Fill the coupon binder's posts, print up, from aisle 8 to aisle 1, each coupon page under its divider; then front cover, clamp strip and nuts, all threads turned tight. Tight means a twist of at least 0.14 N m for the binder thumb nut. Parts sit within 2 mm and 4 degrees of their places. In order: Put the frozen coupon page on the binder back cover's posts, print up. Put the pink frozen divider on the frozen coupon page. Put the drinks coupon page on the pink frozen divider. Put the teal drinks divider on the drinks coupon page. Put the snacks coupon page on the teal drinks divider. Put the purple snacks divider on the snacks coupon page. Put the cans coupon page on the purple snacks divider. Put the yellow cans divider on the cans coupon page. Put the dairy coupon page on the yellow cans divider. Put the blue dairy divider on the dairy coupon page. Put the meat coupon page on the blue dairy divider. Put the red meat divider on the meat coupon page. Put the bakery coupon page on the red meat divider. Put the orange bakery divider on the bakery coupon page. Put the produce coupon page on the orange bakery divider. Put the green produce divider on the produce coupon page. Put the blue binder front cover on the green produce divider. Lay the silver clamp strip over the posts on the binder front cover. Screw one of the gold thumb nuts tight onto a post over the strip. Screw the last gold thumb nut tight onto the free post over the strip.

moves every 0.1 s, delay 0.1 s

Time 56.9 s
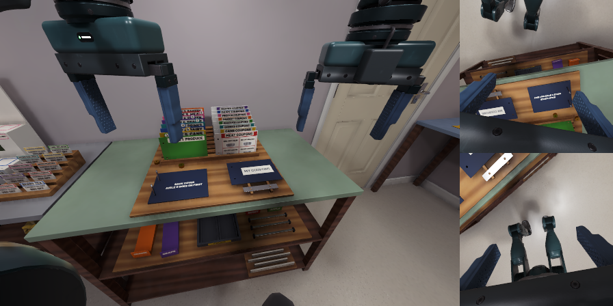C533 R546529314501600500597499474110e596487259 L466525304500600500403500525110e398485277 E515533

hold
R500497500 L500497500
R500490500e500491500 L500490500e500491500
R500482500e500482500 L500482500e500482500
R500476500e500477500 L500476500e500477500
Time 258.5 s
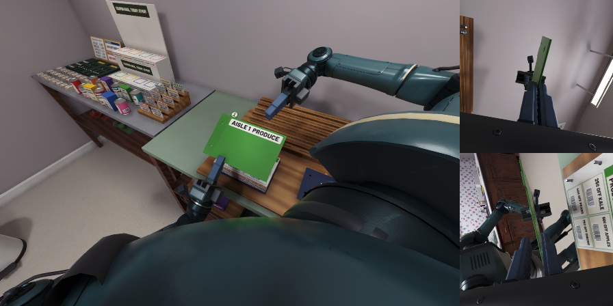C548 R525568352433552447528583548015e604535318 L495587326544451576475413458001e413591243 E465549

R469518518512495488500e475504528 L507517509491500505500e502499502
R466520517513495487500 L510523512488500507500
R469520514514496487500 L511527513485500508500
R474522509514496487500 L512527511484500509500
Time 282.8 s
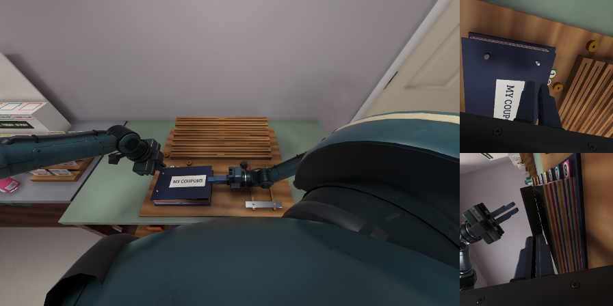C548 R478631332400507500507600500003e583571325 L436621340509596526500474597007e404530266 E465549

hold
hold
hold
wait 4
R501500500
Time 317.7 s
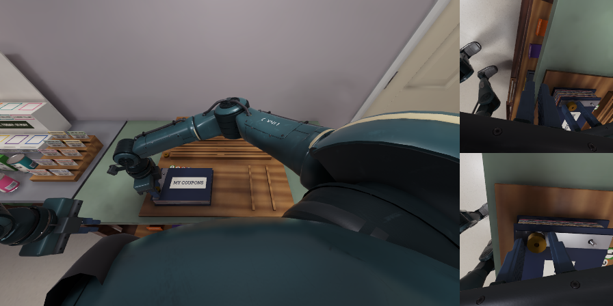C548 R430633322500600501443500582033e502556332 L405615286509596526500474596007e372528211 E465549

R500500500499444500500
R500500500500443500500e498496500
R500500500500443500500
R500499500500443500500
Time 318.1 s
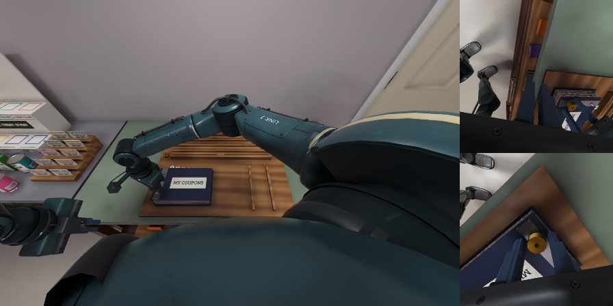C548 R430633322500600500401500514033e501554333 L405615286509596526500474596007e372528211 E465549

R500500500500443499500e498496500
R500500500500443499500
R499500500499443500500
R500500500499443500500e499497500
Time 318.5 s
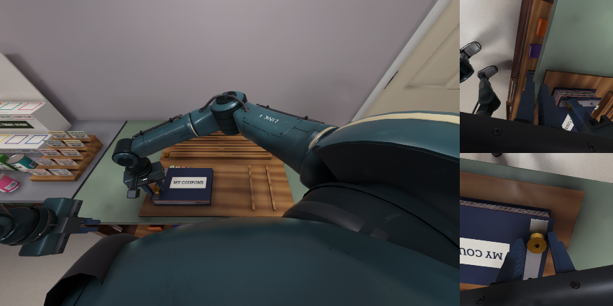C548 R430633322501600500417501445033e501553333 L405615286509596526500474596007e372528211 E465549

R500500500500444500500
R500499500500443500500
R500500500499446500500
R500500500499466500500e500496501
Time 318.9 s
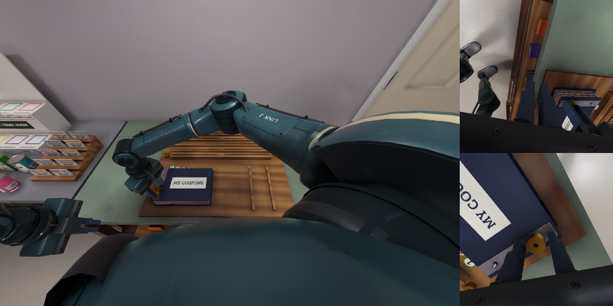C548 R430633322500600500483500401033e501553333 L405615286509596526500474596007e372528211 E465549

hold
R500500500
hold
R500500501500500500486
R500500500500501500500
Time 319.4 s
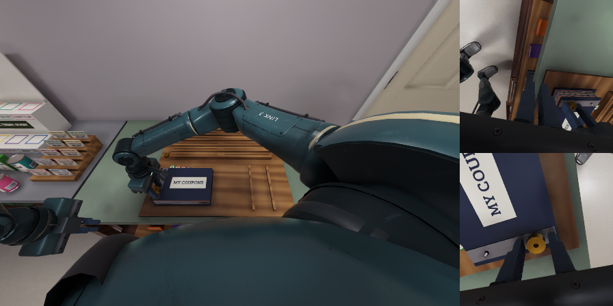C548 R430633322500600500494500400030e500551333 L405615286509596526500474596007e372528211 E465549

R500500500501506500500
R500500500501525500500
R500500500500544500500
R500500500500554500493
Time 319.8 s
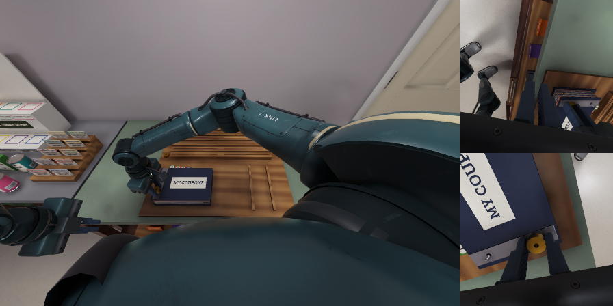C548 R430633322500600501470501404025e501552333 L405615286509596526500474596007e372528211 E465549

R500500500500557500500e501500500
R500500500501556500504
R500500500501557500500
R501500500500557500500
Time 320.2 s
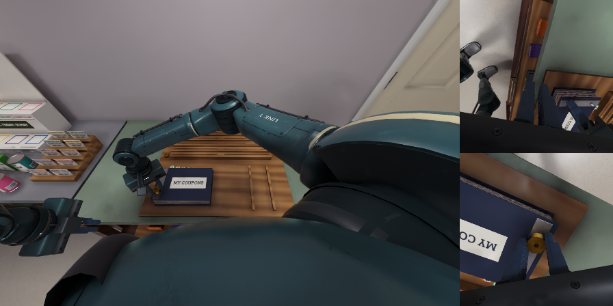C548 R430633322500600501410501456024e501553333 L405615286509596526500474596007e372528211 E465549

R501500500500556500504e501502500
R501501500501556500500
R500501500501557500500
R501501500500556500500
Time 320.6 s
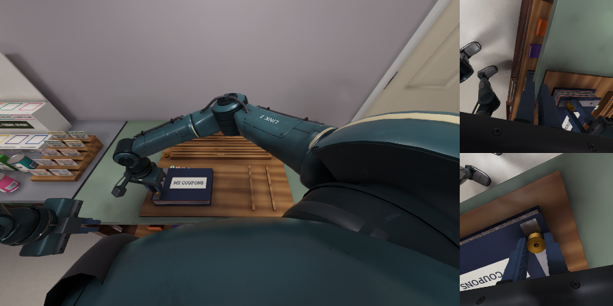C548 R430633322500600501407500536024e501555333 L405615286509596526500474596007e372528211 E465549

R501501500500556500500e500502500
R501501500500557500500
R501501500500557500500
R501501500501556500500
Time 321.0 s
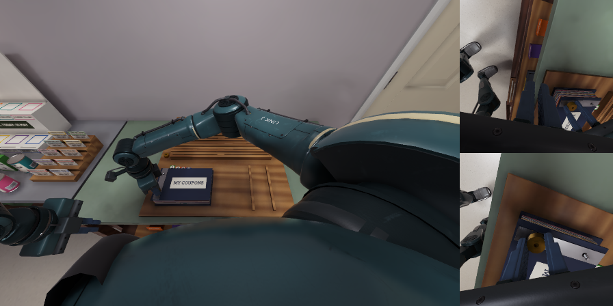C548 R430633322500600500473500596023e502556332 L405615286509596526500474596007e372528211 E465549

R501501500501556500500e501503500
R501501500500556500500
R501501500500557500500
R501501500500557500500e501504499
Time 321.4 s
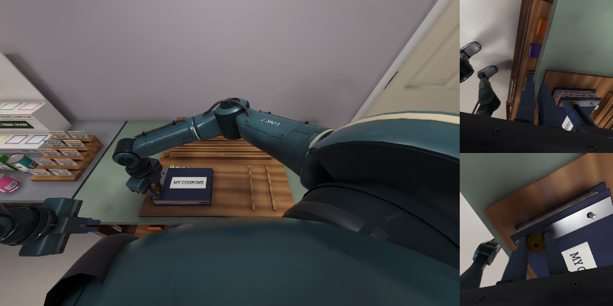C548 R430633322500600500543500590023e503558332 L405615286509596526500474596007e372528211 E465549

R500501500500557500500
R500501500500556500500
R500501500501556500500
R500501500501556500500e501504499
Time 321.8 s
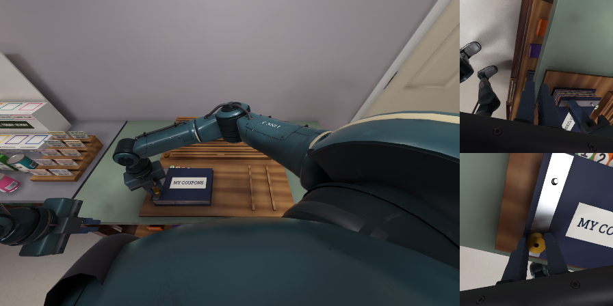C548 R430633322500600500596500530023e503561332 L405615286509596526500474596007e372528211 E465549

R500501500501556500500
R500501500500557500500
R500501500500557501500e502506499
R500501500501557501500
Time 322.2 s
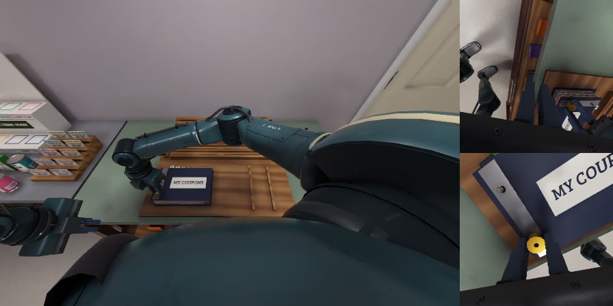C548 R430633322500600500587500450023e504563331 L405615286509596526500474596007e372528211 E465549

R500501500501552500500
R500501500500533500500
hold
R500501500500502500500
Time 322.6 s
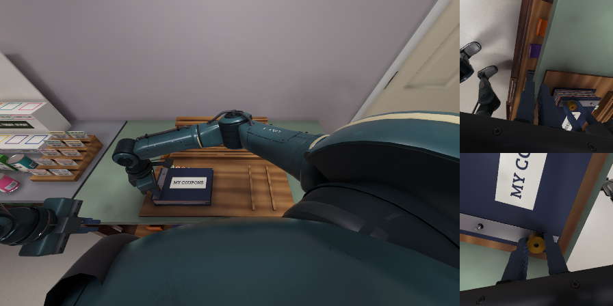C548 R430633322500600500543500410023e504565330 L405615286509596526500474596007e372528211 E465549

hold
R500501500500496500510
R500501500500477500500
R500500500500456500500e499492503
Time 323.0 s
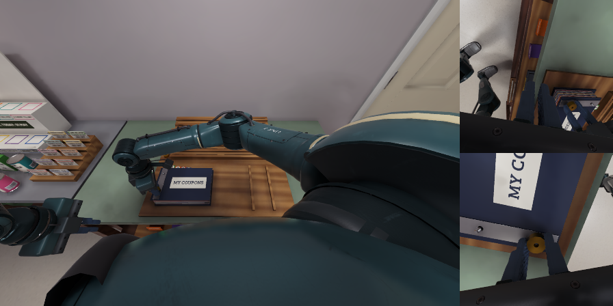C548 R430633322500600500548500412030e504565330 L405615286509596526500474596007e372528211 E465549

R500499500500445500500
R500499500499444500500
R500500500499444500500e498493502
R500500500500444500500
